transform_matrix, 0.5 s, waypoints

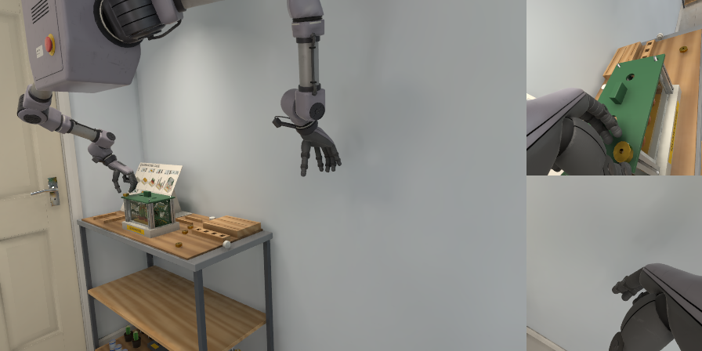R 487 -386 319, 0 0 -100, 100 0 0, 96, tips 15 -12 123, 26 105 124, 5 106 125, -16 106 122, -40 102 103. L 334 544 192, -2 1 -100, -74 67 2, 32, tips 15 -23 124, 23 -71 125, 5 -71 125, -11 -40 63, -27 -39 56. Base. Camera -370 -938 453, 74 66 -14, 66 -75 -4
right matrix: 0.000 1.000 0.000 0.487 1.000 0.000 0.001 -0.386 0.001 0.000 -1.000 0.319; gripper: 0.096; thumb: 0.015 -0.012 0.123; index: 0.026 0.105 0.124; middle: 0.005 0.106 0.125; ring: -0.016 0.106 0.122; little: -0.040 0.102 0.103
left matrix: -0.672 -0.740 -0.018 0.334 -0.740 0.672 0.005 0.544 0.008 0.017 -1.000 0.192; gripper: 0.032; thumb: 0.015 -0.023 0.124; index: 0.023 -0.071 0.125; middle: 0.005 -0.071 0.125; ring: -0.011 -0.040 0.063; little: -0.027 -0.039 0.056
base: 0.000 0.000 0.000

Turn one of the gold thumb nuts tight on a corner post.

right matrix: 0.000 1.000 0.000 0.487 1.000 0.000 0.000 -0.386 0.000 0.000 -1.000 0.319
left matrix: -0.062 -0.998 -0.005 0.335 -0.998 0.062 -0.002 0.542 0.002 0.005 -1.000 0.193; gripper: 0.033; index: 0.022 -0.071 0.125; middle: 0.005 -0.070 0.125; ring: -0.011 -0.040 0.066; little: -0.027 -0.038 0.060
